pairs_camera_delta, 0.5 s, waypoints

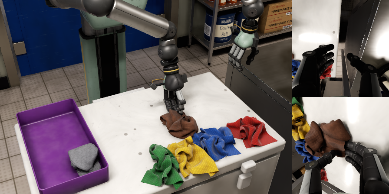R 127 51 1425, 19 96 20, -35 -12 93, 22, tips 0 -20 143, 23 21 146, 0 20 146, -23 20 146. L 394 -139 1474, 1 79 61, 90 -27 33, 34, tips 0 26 145, 23 -25 147, 0 -25 147, -23 -25 147. Base. Camera 1780, 0 -80 -60

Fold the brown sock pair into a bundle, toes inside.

R: position x=+0 y=+2 z=+0 grip=-15 thumb thumb_x=+0 thumb_y=+9 thumb_z=-2 index index_x=+0 index_y=-7 index_z=-1 middle middle_x=+0 middle_y=-7 middle_z=-1 ring ring_x=+0 ring_y=-7 ring_z=-1 | L: position x=+0 y=+0 z=+0 grip=-1 thumb thumb_x=+0 thumb_y=+0 thumb_z=+0 index index_x=+0 index_y=+0 index_z=+0 middle middle_x=+0 middle_y=+0 middle_z=+0 ring ring_x=+0 ring_y=+0 ring_z=+0 | base forward=+0 left=+0 turn_left=+0.0
